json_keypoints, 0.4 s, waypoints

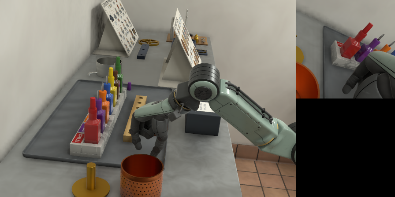R 628 60 64, 5 -3 -100, 86 -50 5, 18, tips 20 30 149, 20 81 150, 8 53 90, -13 48 80. Base. Camera 567 944 594, 7 -91 -40, -99 -10 6
{"arm": {"points": [622.6, 63.5, 183.9, 611.7, 69.3, 63.1, 644.3, 50.4, 65.1], "thumb": [19.8, 30.0, 149.0], "index": [20.2, 81.2, 149.9], "middle": [7.8, 52.5, 89.7], "ring": [-13.5, 48.3, 79.8]}, "base": [0.0, 0.0, 0.000]}

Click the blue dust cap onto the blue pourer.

{"arm": {"points": [623.3, 63.1, 177.0, 614.0, 68.1, 56.2, 643.4, 51.1, 58.1], "thumb": [18.8, 35.0, 149.0], "index": [20.2, 78.2, 149.9], "middle": [7.5, 52.4, 89.2], "ring": [-13.5, 48.1, 79.3]}}
